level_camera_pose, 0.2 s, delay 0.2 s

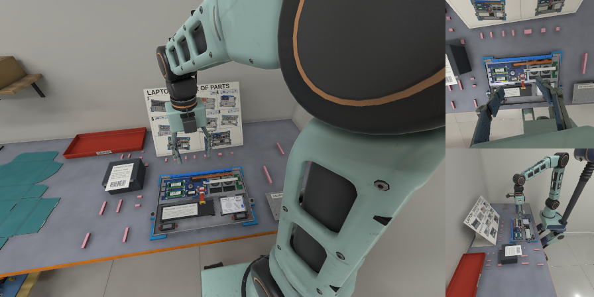R -96 394 380, 0 100 0, 95 0 32, 82. Base. Camera 1383, 0 69 72, 100 0 0
R476598345500600500595500532082 B500500500

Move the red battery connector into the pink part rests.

R477598342500600500581500559052
